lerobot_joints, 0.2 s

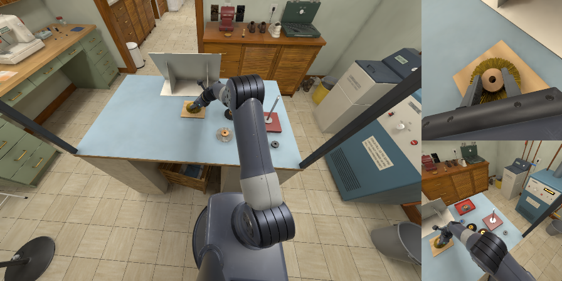R joints -16 62 57 53 44 95, 684 311 884, 26 65 -71, 92 -39 -2, 38. Torso joints 478. Base. Head 4 56. Camera 13 159 1492, 56 4 -83, 7 -100 0
{"j1.pos": -16.3, "j2.pos": 61.9, "j3.pos": 56.8, "j4.pos": 53.4, "j5.pos": 43.6, "j6.pos": 95.2, "grip.pos": 34, "t1.pos": 478.2, "forward.pos": 0.0, "left.pos": 0.0, "turn_left.pos": 0.0, "pan.pos": 3.9, "tilt.pos": 56.0}

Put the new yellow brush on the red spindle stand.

{"j1.pos": -15.9, "j2.pos": 60.4, "j3.pos": 57.3, "j4.pos": 52.7, "j5.pos": 44.5, "j6.pos": 96.0, "grip.pos": 25, "t1.pos": 478.3, "forward.pos": 0.1, "left.pos": 0.0, "turn_left.pos": 0.0, "pan.pos": 3.8, "tilt.pos": 55.9}
